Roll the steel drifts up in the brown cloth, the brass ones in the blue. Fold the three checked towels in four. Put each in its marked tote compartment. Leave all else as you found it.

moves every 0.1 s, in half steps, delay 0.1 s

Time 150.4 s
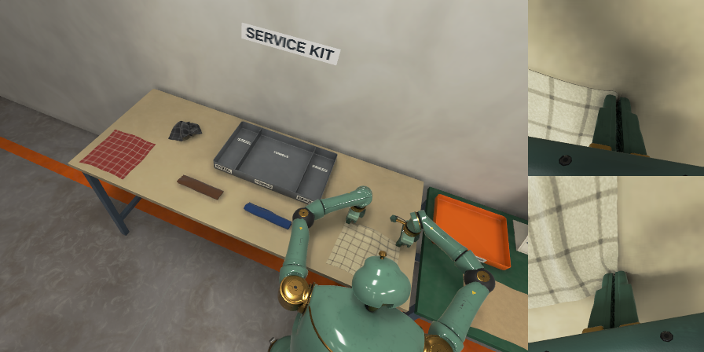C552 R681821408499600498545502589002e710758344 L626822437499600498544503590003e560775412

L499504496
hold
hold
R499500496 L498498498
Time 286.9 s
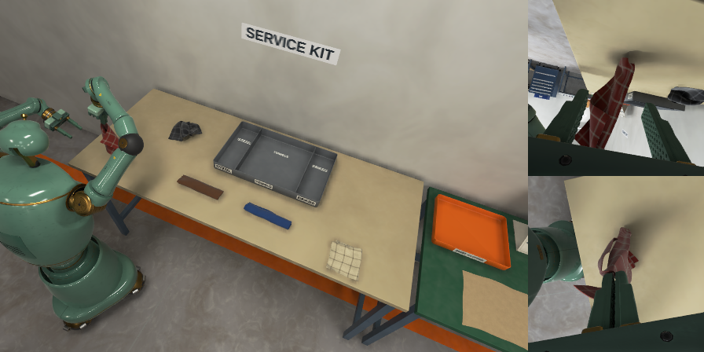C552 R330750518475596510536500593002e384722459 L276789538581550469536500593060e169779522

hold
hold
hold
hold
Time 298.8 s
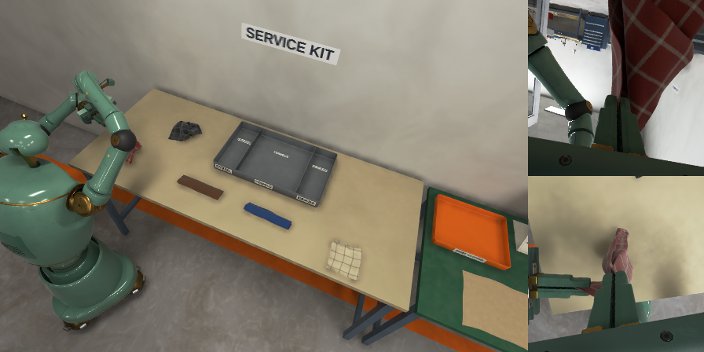C552 R340743523509597525593500464002e378717459 L327759524579514440560500580002e226792543

hold
hold
R498496498500500500528
R502492498500498500533 L496498499
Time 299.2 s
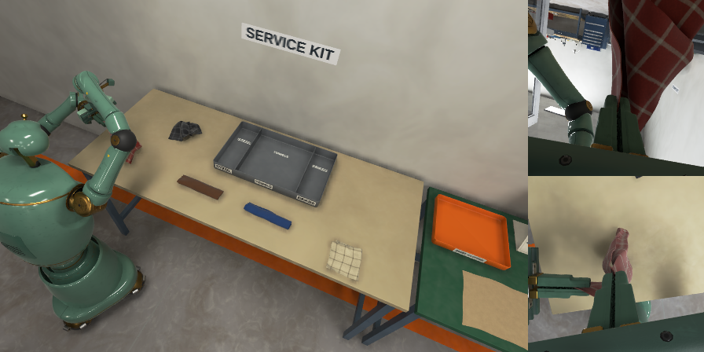C552 R340743523509597525593500464002e378717459 L327759524579514440560500580002e226792543

R514482490498490502500 L485494508
R527470482497480506506 L470492513
R534462479497476508500 L463492516
R534468479497474508503 L465492515
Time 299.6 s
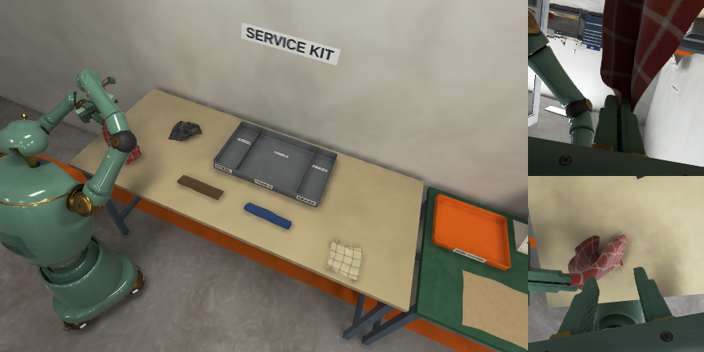C552 R343739522505597524596502472040e379717457 L324758526579514440560500580002e224792543

R527496484502472511500e540526488 L474486512505496507500
R520522491508470513504e561552496 L482478509510490512500
R519534493510470514500 L487476504512488514500
R518536491512468514503 L487476504512490514500
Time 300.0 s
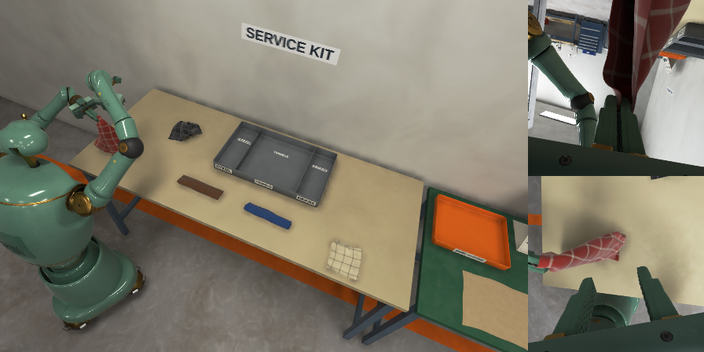C552 R350738519492596526599510493047e388722453 L318755529580520444557499582002e219788543

R514536490512468516500 L485474504512490514500
R516536490510468516503 L485474506512488514500
R516534490510468516500 L485476506512488514500
R516534488512468516504 L485474506512490514500
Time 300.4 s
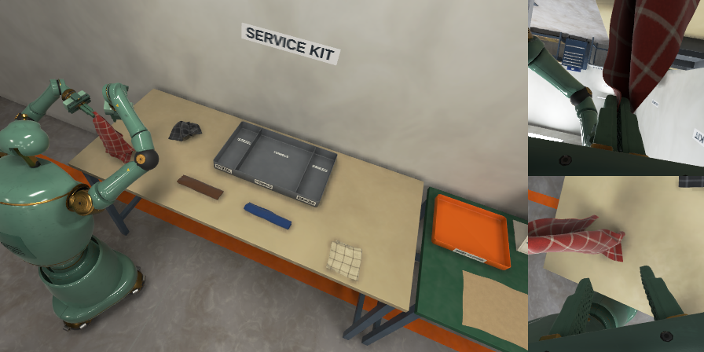C552 R353746517476592530596520518053e400734450 L315750530582533453551498586002e215777544

R518534489512468514500 L485474506514490514500
R518534489510468514503 L485476504514488516500
R516534488510470516500 L485474506512488514500
R514534490512470516500 L485474506512490514500
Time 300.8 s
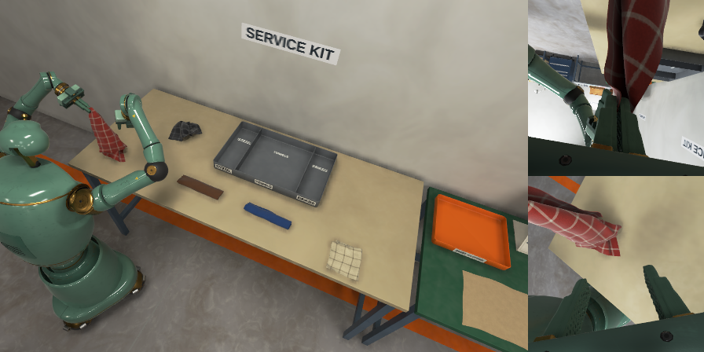C552 R357754515459586530586527542060e407746445 L312745531581546463544495590002e213766544

R507538495518474515500 L489480502510492516500
R498542500524478514500 L494486501505496517500
R494544501528480515500 L494486501503496517500
R493542503528480515500 L494486501503496517500
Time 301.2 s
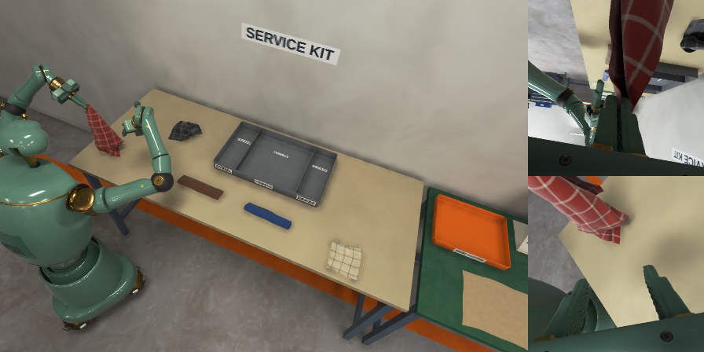C552 R359763514444577531573528562060e412757439 L310741533576558471540493591002e214756542

R494542501528480517500 L494486499503498517500
R494542501526480516500 L494486501503498517500
R496542501526480514500 L496488501505496519500
R494542499528480515500 L494488501505496519500
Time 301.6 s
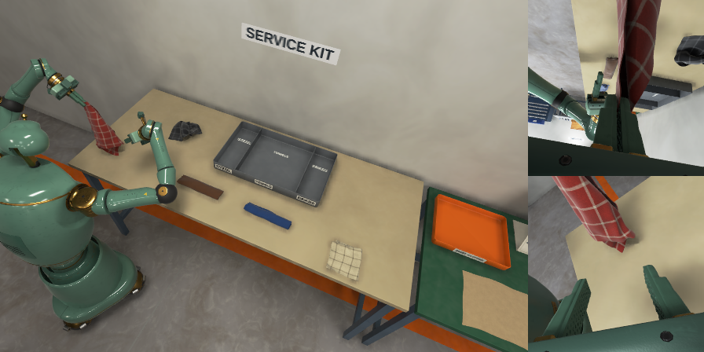C552 R357772515431563536559521578060e415767432 L309738533569568474539496592002e216748540

R494542499528480515500 L494486499503498517500
R496542499528480515500 L494486499503498517500
R496542499528480517500e500524486 L492486499505496519500e538482492
R496540497524482514500 L494486501503496517500e550510504
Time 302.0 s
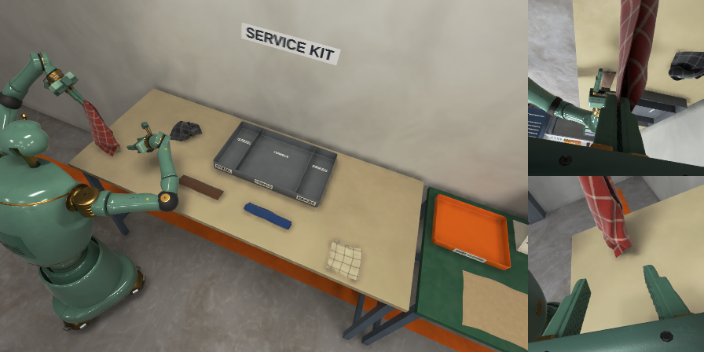C552 R356782515419547536544508589060e416774427 L307735533559577477537499593002e220739537

R496524499515490508500 L497492504503498509500e541512507
hold
R498498498
hold
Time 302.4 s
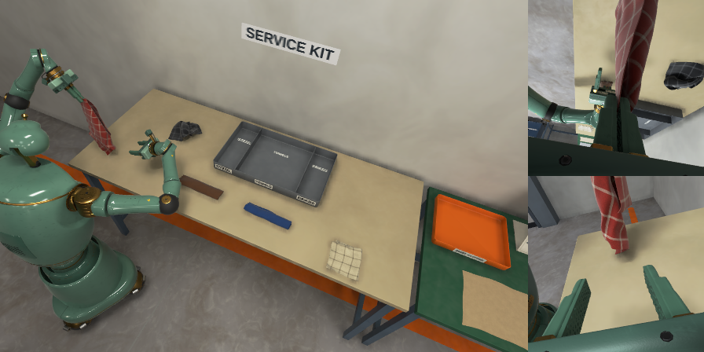C552 R356787515413537534536500593060e416777426 L307734534553582480536500593002e228741537

hold
hold
hold
hold
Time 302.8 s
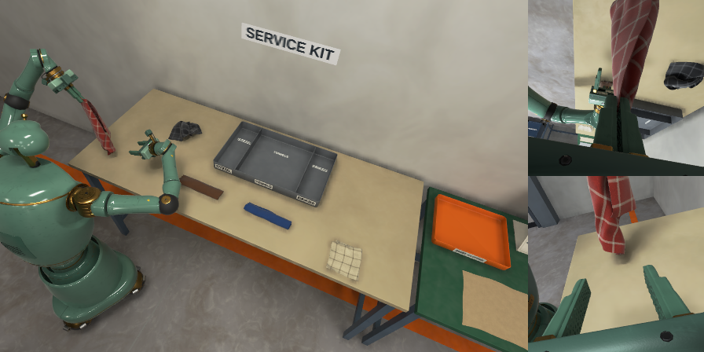C552 R356787515414537534536500593060e416777426 L307734534553582480536500593002e228741537

hold
hold
hold
hold
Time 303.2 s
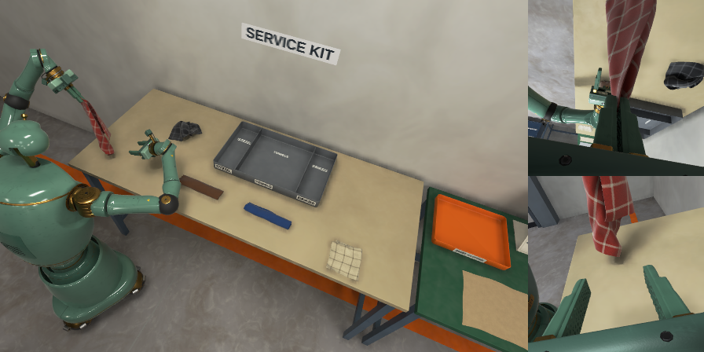C552 R356787515414537534536500593060e416777426 L307734534553582480536500593002e228741537

hold
hold
hold
hold
